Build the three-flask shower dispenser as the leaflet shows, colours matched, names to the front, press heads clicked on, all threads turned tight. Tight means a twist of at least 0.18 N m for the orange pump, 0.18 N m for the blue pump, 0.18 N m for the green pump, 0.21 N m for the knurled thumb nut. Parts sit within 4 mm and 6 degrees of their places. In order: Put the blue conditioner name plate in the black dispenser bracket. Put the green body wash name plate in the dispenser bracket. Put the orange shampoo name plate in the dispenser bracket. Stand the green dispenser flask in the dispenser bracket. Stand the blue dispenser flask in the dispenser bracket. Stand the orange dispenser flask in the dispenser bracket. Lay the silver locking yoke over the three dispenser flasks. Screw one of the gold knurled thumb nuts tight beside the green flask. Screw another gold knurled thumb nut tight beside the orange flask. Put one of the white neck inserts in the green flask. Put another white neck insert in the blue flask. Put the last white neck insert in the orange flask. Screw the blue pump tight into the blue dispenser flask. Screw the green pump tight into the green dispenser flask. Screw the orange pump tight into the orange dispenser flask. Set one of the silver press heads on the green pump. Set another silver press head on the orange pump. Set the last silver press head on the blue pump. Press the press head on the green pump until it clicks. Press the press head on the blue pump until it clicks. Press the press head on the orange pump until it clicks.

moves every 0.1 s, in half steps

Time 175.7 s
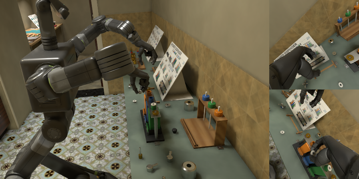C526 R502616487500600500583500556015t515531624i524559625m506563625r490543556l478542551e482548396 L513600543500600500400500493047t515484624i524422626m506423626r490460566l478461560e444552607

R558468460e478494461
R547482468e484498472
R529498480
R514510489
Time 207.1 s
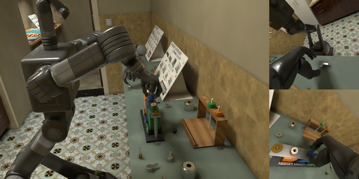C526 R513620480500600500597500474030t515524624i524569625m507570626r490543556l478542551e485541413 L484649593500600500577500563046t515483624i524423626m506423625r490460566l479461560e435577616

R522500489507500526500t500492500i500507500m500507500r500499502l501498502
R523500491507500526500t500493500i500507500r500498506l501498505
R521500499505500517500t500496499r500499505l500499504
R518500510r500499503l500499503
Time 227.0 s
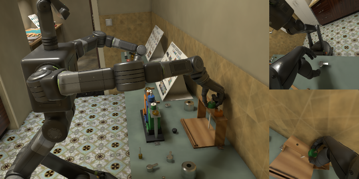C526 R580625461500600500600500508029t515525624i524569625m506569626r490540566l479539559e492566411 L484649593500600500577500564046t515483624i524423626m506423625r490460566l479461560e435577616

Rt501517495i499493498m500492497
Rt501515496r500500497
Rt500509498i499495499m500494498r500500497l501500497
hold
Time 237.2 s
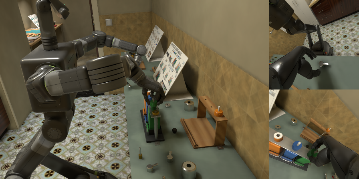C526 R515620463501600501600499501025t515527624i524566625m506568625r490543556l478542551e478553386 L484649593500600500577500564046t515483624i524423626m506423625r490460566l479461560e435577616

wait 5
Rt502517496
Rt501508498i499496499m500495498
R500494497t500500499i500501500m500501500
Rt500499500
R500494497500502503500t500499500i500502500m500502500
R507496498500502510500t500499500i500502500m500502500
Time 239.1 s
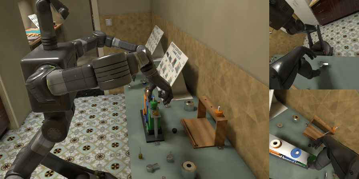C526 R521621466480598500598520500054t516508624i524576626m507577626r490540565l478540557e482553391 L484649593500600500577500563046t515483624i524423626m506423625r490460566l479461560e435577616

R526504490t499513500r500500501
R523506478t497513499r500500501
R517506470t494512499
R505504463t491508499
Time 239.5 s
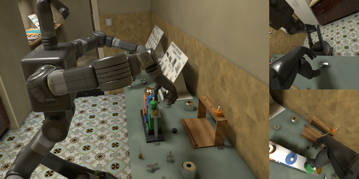C526 R526621464480598501598520500041t522521624i524576626m507577626r490540566l478540559e482555390 L484649593500600500577500564046t515483624i524423626m506423625r490460566l479461560e435577616

R492502462500498500500t490503499l501499501
R478498470t491497500
R470496480t496493501
R467494496t501493501
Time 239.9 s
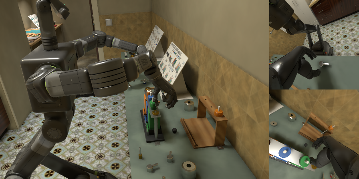C526 R524621458480598501598520500038t512524623i524576626m507577626r490540566l479539560e479555385 L484649593500600500577500563046t515483624i524423626m506423625r490460566l479461560e435577616

R470494512t503494501e499486507
R481494520t505495501
R490496528t506495501
R499498530t509498501
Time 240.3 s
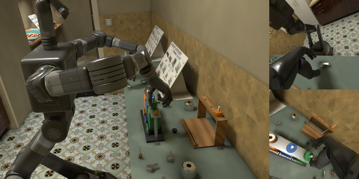C526 R519621460480598500598520501046t508515624i524576626m507577626r490540566l479539560e479553387 L484649593500600500577500563046t515483624i524423626m506423625r490460566l479461560e435577616

R507498529t511502501
R515500523t510506500
R524502512t507510500
R526504500t502509499
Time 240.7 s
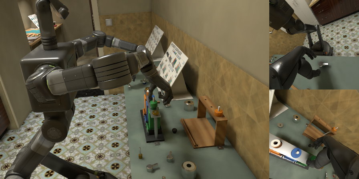C526 R522621466480598500598520501050t520512625i524576626m507577626r490540566l479539560e482553391 L484649593500600500577500564046t515483624i524423626m506423625r490460566l479461560e435577616

R524504489t499509499
R519504480t496507499
R511502473t495504499
R504502467t493502500
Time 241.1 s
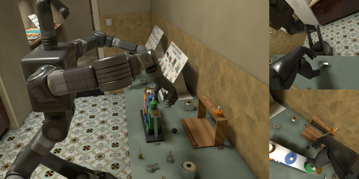C526 R526622464480598500598520500040t523522624i524576626m507577626r490540566l479539560e482555390 L484649593500600500577500564046t515483624i524423626m506423625r490460566l479461560e435577616

R493502464t491498500
R478498470t490495501
R468496479t491491501
R465494495t495490501
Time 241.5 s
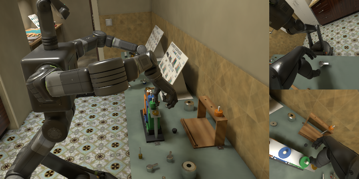C526 R524621458480598501598520500038t512523623i524577626m507577626r490540566l479539560e479555385 L484649593500600500577500563046t515483624i524423626m506423625r490460566l479461560e435577616

R468494510t498490501
R480496522t501492501
R490498528t503495501
R500500526t505499500
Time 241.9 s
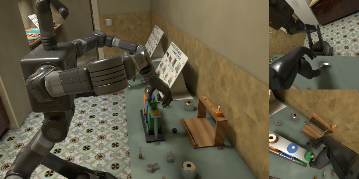C526 R519621461481598500598519501049t508512624i524577626m507577626r490540566l479539560e480554387 L484649593500600500577500563046t515483624i524423626m506423625r490460566l479461560e435577616

R508500522t507503500
R515500517t508506500
R522502511t507510500
R526504500t505512500e506498512
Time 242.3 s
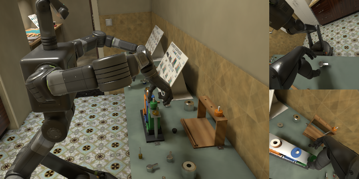C526 R521622466480598500598520501055t516507624i524577626m507577626r490540566l479539560e482554391 L484649593500600500577500563046t515483624i524423626m506423625r490460566l479461560e435577616

R526504490t502514500
R525502479t498514499
R517504470t495512499
R506502464t493506499
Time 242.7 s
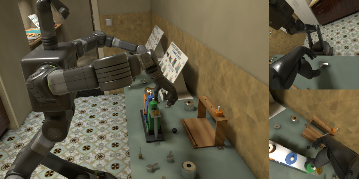C526 R526622464480598500598520500039t522522624i524577626m507577626r490540566l479539560e482555390 L484649593500600500577500564046t515483624i524423626m506423625r490460566l479461560e435577616

R495500462t491501500
R480498468t491496500
R468496479t493493501
R467494496t497491501
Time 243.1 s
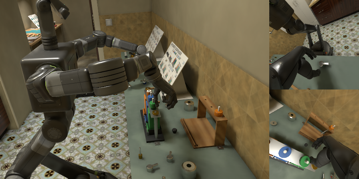C526 R523622458480598500598520500037t512525623i524577626m507577626r490540566l479539560e479555385 L484649593500600500577500563046t515483624i524423626m506423625r490460566l479461560e435577616

R473494511t500491501
R481496520t503491501
R489496527t506493501
R497498529t508496501
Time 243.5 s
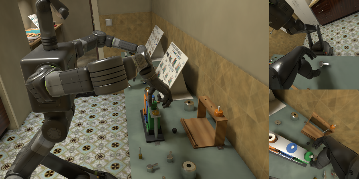C526 R519622461480598500598520501046t507515624i524577626m507577626r490540566l479539560e480554387 L484649593500600500577500563046t515483624i524423626m506423625r490460566l479461560e435577616

R507498526t510500501
R516500521t509505500
R524502512t507508500
R526504500t503509500
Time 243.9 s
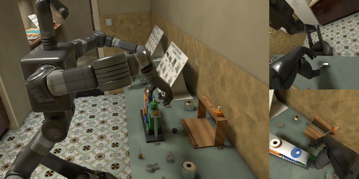C526 R521622466480598500598520501053t518509625i524577626m507577626r490540566l479539560e482554391 L484649593500600500577500564046t515483624i524423626m506423625r490460566l479461560e435577616

R526502490t501510500
R522502479t498511499
R516504471t494510499
R506502464t492507499
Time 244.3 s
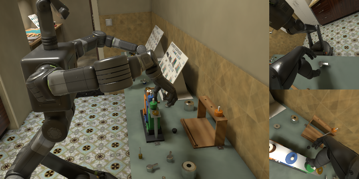C526 R526623464480598501598520501042t524520624i524577626m507577626r490540566l479539560e482556390 L484649593500600500577500564046t515483624i524423626m506423625r490460566l479461560e435577616

R495500462t489503500
R480498468t489497500
R469496478t491492501e485494480
R467494496t495491501e492490494
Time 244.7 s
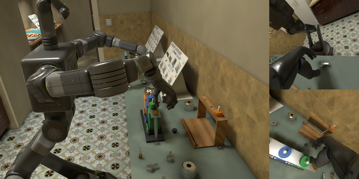C526 R523623458480598500598520500037t512525623i524577626m507577626r490540566l479539560e479555385 L484649593500600500577500563046t515483624i524423626m506423625r490460566l479461560e435577616

R470494512t498491501e501492506
R482494522t501492501e507492516
R493496525t504494501
R496498517t507497500
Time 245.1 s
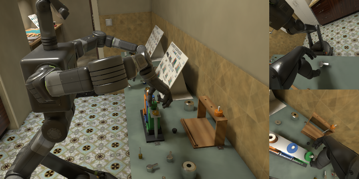C526 R519622462480598500598520501049t506513624i524577626m507577626r490540566l479539560e480554387 L484649593500600500577500563046t515483624i524423626m506423625r490460566l479461560e435577616

Rt509501500
Rt509504500
Rt509506500
Rt508508500
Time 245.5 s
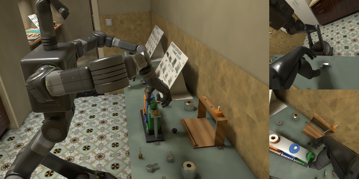C526 R519622463480598500598520501052t513510624i524577626m507577626r490540566l479539560e480554388 L484649593500600500577500563046t515483624i524423626m506423625r490460566l479461560e435577616

R506498508t507509500
R518500522t505511500
R516500531t503512500
R499496530t501513499
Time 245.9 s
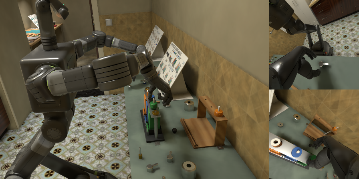C526 R521622467480598500598520501046t520516625i524577626m507577626r490540566l479539560e482554392 L484649593500600500577500564046t515483624i524423626m506423625r490460566l479461560e435577616

R475494508t498506500
R458490476t496498500
R468492451t496495501
R501498444t497495500
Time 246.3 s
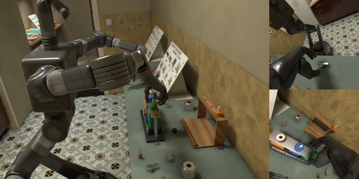C526 R515621464481598500598519501042t516519624i524577626m507577626r490540566l479539560e480553387 L484649593500600500577500563046t515483624i524423626m506423625r490460566l479461560e435577616

R530506463
R545510493
R539508522
R524502540t502506500e523494542
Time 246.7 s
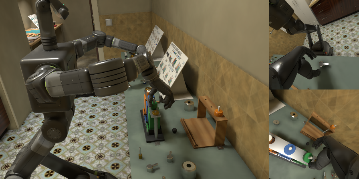C526 R521623460480598500598520501054t511508624i524577626m506577626r490540566l479539560e480556387 L484649593500600500577500563046t515483624i524423626m506423625r490460566l479461560e435577616

R502498548t507514501
R482492547t515519501
R474492523499502492500t515524501
R467496483499502479500t506514499
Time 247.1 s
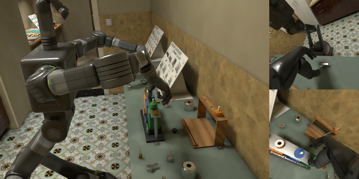C526 R519622469482598500598518501043t517519624i524577626m506577626r490540566l479539560e483553393 L484649593500600500577500564046t515483624i524423626m506423625r490460566l479461560e435577616

R466496462501500473500t499500500
R474496466502500476500t497495500
R484496482501500483500t496493501
R494498495t498496500
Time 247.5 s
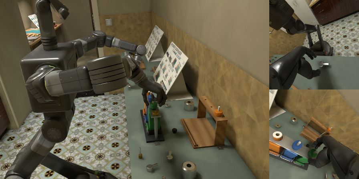C526 R515622463499600501600501500042t517520624i524577626m506577626r490540566l479539560e479553386 L484649593500600500577500563046t515483624i524423626m506423625r490460566l479461560e435577616

hold
hold
hold
hold
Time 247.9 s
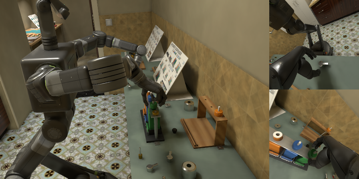C526 R515622463500600500600500501045t515517624i524577626m506577626r490540566l479539560e479553386 L484649593500600500577500564046t515483624i524423626m506423625r490460566l479461560e435577616

hold
R498500496
hold
hold
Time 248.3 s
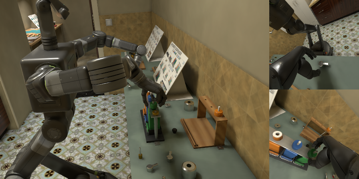C526 R515622463500600500600500501045t515517624i524577626m506577626r490540566l479539560e479553386 L484649593500600500577500563046t515483624i524423626m506423625r490460566l479461560e435577616

hold
Rt500506500i500494500m500494500
Rt500512500i500488500m500488500
Rt500512500i500487500m500487500
Rt500510500i500494500m500494500
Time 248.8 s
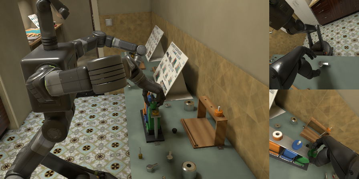C526 R515622463500600500600500501027t515525625i524566626m507567626r490540566l479539560e479553386 L484649593500600500577500563046t515483624i524423626m506423625r490460566l479461560e435577616

Rt500500499m500498499
Rt501514496i499493498m499493497r500500498l500501499
Rt502527490i498486495m499486493r500500497l500500497
Rt504536485i497482493m499482492l501500497
Rr500500497l501500497
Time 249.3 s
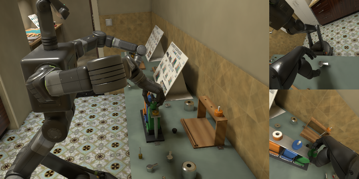C526 R515622463500600500600500501024t515527624i524565625m506566625r490540564l479539557e479553386 L484649593500600500577500563046t515483624i524423626m506423625r490460566l479461560e435577616

Rt504535486i497482494m500482493r500500497l501501497
hold
Rr500500497l500500498
Rm499482492r500500497l500500498
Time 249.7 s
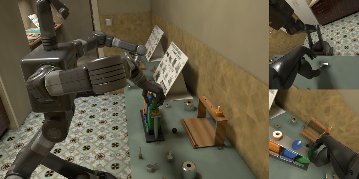C526 R515622463500600500600500501024t515527624i524565625m507566625r490540561l479540555e479553386 L484649593500600500577500563046t515483624i524423626m506423625r490460566l479461560e435577616

hold
hold
Rr500501498l500501498
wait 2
R497498497500516500500r499501499l500501499
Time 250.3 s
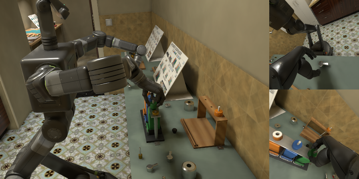C526 R515622463500600500600500501024t515527624i524565625m507566625r490541557l478541551e479553386 L484649593500600500577500563046t515483624i524423626m506423625r490460566l479461560e435577616

R497498497500534500500
R498498499500540500500
R498498499500540500500r500502499e517488540
R498498499500540500500
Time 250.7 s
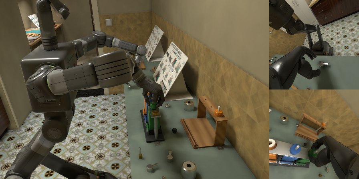C526 R515622463500600501597500474024t515527624i524565625m507566625r490542556l478542551e482552393 L484649593500600500577500563046t515483624i524423626m506423625r490460566l479461560e435577616

R498496496500540500500
R498498496500538500500
R498498499500538500500
R498496499500540500500
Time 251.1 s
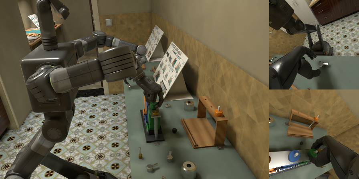C526 R515622463500600500585500447024t515527624i524565625m507566625r490543556l478542551e485551400 L484649593500600500577500563046t515483624i524423626m506423625r490460566l479461560e435577616

R498496499500540500500
R498498499500538500500
R497498497500538500500e505486538
R498496496500540500500e501474540
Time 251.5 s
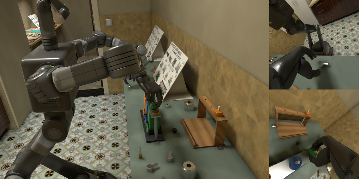C526 R515622463500600500568500427024t515527624i524565625m507566625r490543556l478542551e488551407 L484649593500600500577500563046t515483624i524423626m506423625r490460566l479461560e435577616

R498496499500540500500
R498498499500538500500e501482537
R498496496500538500500e498478534
R498496496500538500500
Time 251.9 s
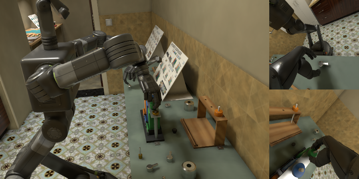C526 R515622463501600500541500409024t514527624i524565625m507566625r490543556l478542551e488546415 L484649593500600500577500564046t515483624i524423626m506423625r490460566l479461560e435577616

R498498499500540500500e500490528
R498496499500540500500e498484532
R497496497500538500500
R497496497500540500500t509535486
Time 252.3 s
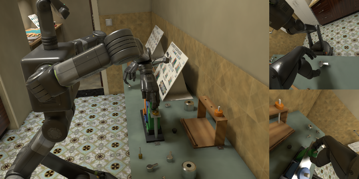C526 R515622463501600499513499401023t511527624i524564625m507567626r490543556l478542551e488545420 L484649593500600500577500563046t515483624i524423626m506423625r490460566l479461560e435577616

R497496497502538501500
R497496497502528501500
R497496497500520500500t512535485m498480491
R497496497500516500500
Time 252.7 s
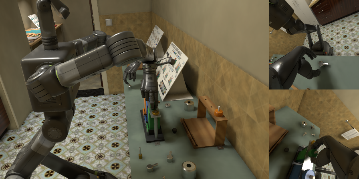C526 R515622463500600500491500400023t509527623i524564625m507567626r490543556l478542551e489547422 L484649593500600500577500563046t515483624i524423626m506423625r490460566l479461560e435577616

R497498497500500500500t515535486
hold
Rt516535485
hold
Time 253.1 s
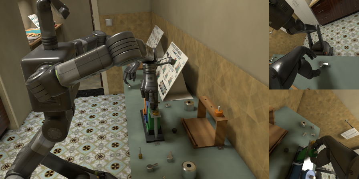C526 R515622463500600499491499400023t510527624i524564625m506567626r490543556l478542551e489547422 L484649593500600500577500564046t515483624i524423626m506423625r490460566l479461560e435577616

hold
Rt515532487i497485494m499482492
Rt507515496i499493498m499492497
Rt500499500i500501500m500500501
Rt500499500m500501500
Rt500499500i499502500m500502500
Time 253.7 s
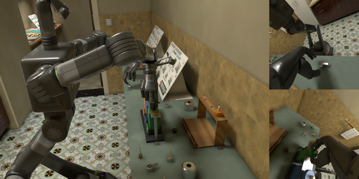C526 R515622463500600499491499400028t509524624i524566626m506569626r490543556l478542551e489547422 L484649593500600500577500563046t515483624i524423626m506423625r490460566l479461560e435577616

R498498499t501499500i499502500m500502499
Rt501497500i500503500m500504500
Rt504491500i500510500m500508500r500498504l500499504
Ri500511500m500507500r500499504l500499503
Rt504495501i499507500r500498507l501498506
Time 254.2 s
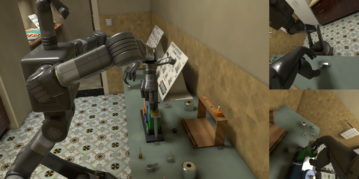C526 R515622463500600499491499400043t512518624i524575626m506576626r490541559l478541553e489547422 L484649593500600500577500563046t515483624i524423626m506423625r490460566l479461560e435577616

Rl500499503
Rr500500504
Rt501501500r500500502l500500502
Rr500500502
hold
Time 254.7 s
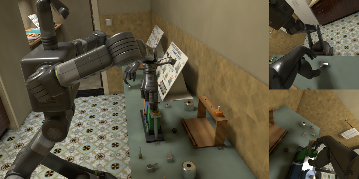C526 R515622463500600499491499400045t514517625i523577626m506577626r490541565l478540558e489547422 L484649593500600500577500563046t515483624i524423626m506423625r490460566l479461560e435577616

Rr500500502l501500502
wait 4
R498498499
hold
hold
R498478499t500499500i500501500
R501460498500498500500t500495500i500505500m500505500
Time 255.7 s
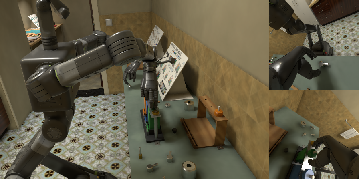C526 R515619463500600499491499400045t514517624i523577626m506577626r490541566l479539559e489546422 L484649593500600500577500563046t515483624i524423626m506423625r490460566l479461560e435577616

R518450491501492498500
R540452483500484500500
R562462478500474500500e488476498
R577478475500468500500e489478504
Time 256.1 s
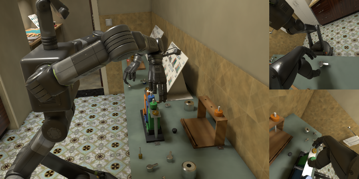C526 R526611460500600500506500400054t514513624i523582626m506582626r490541566l479539559e486542421 L484649593500600500577500564046t515483624i524423626m506423625r490460566l479461560e435577616

R584484473500464500500e494490498
R585488471500462500500
R586488470501462498500
R584490470501462498500
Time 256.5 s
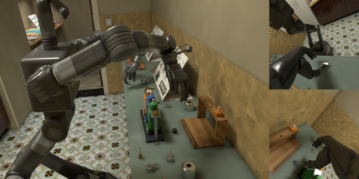C526 R544608454499600500533500406054t514512624i523582626m506582626r490541566l479539559e486542419 L484649593500600500577500563046t515483624i524423626m506423625r490460566l479461560e435577616

R584492470501462498500
R585492471501462498500
R587492473500462497500
R585496471500462497500
